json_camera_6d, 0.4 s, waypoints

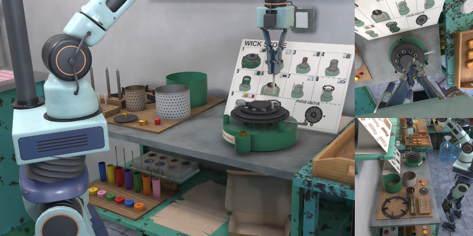R 293 -153 1417, 4 95 31, 84 14 -53, 5. Base. Camera 1408, -5 -95 -31
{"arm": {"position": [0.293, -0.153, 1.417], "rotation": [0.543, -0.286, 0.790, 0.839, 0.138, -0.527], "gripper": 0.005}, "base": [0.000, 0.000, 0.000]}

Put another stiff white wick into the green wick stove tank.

{"arm": {"position": [0.301, -0.153, 1.413], "rotation": [0.543, -0.287, 0.789, 0.838, 0.132, -0.529], "gripper": 0.000}, "base": [0.000, 0.000, 0.000]}
